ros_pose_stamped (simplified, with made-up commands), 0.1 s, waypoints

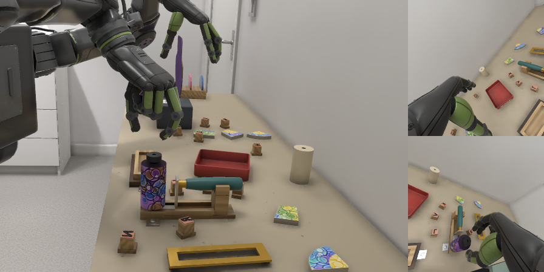R 416 -19 164, -1 0 -100, 98 -20 -1, 44, tips 15 17 124, 24 76 125, 6 76 125, -10 40 66, -22 39 60. L 415 255 260, 0 0 -100, -100 0 0, 96, tips 15 12 123, 21 -106 124, 4 -106 125, -13 -107 122, -28 -104 102. Base. Camera 615 -640 358, -16 94 -30, 98 19 6
right_pose: {position: {x: 0.4161, y: -0.0191, z: 0.1636}, orientation: {x: -0.773, y: -0.634, z: 0.003, w: 0.002}}
right_gripper: {position: 0.0441}
right_thumb: {thumb_x: 0.0151, thumb_y: 0.0170, thumb_z: 0.1243}
right_index: {index_x: 0.0237, index_y: 0.0763, index_z: 0.1255}
right_middle: {middle_x: 0.0065, middle_y: 0.0760, middle_z: 0.1254}
right_ring: {ring_x: -0.0100, ring_y: 0.0402, ring_z: 0.0661}
right_little: {little_x: -0.0215, little_y: 0.0391, little_z: 0.0597}
left_pose: {position: {x: 0.4149, y: 0.2549, z: 0.2595}, orientation: {x: 0.707, y: -0.707, z: 0.000, w: 0.001}}
left_gripper: {position: 0.0960}
left_thumb: {thumb_x: 0.0150, thumb_y: 0.0120, thumb_z: 0.1231}
left_index: {index_x: 0.0211, index_y: -0.1057, index_z: 0.1242}
left_middle: {middle_x: 0.0040, middle_y: -0.1062, middle_z: 0.1253}
left_ring: {ring_x: -0.0126, ring_y: -0.1069, ring_z: 0.1215}
left_little: {little_x: -0.0282, little_y: -0.1044, little_z: 0.1022}
base: {forward: 0.0000, left: 0.0000, turn_left: 0.000}

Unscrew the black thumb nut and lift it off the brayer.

right_pose: {position: {x: 0.4168, y: -0.0203, z: 0.1561}, orientation: {x: -0.775, y: -0.632, z: 0.000, w: 0.001}}
right_gripper: {position: 0.0435}
right_thumb: {thumb_x: 0.0152, thumb_y: 0.0169, thumb_z: 0.1243}
right_index: {index_x: 0.0236, index_y: 0.0764, index_z: 0.1254}
right_middle: {middle_x: 0.0065, middle_y: 0.0762, middle_z: 0.1254}
right_ring: {ring_x: -0.0100, ring_y: 0.0403, ring_z: 0.0667}
right_little: {little_x: -0.0203, little_y: 0.0391, little_z: 0.0598}
left_pose: {position: {x: 0.4157, y: 0.2537, z: 0.2595}, orientation: {x: 0.708, y: -0.707, z: -0.001, w: 0.000}}
base: {forward: -0.0003, left: 0.0003, turn_left: 0.000}
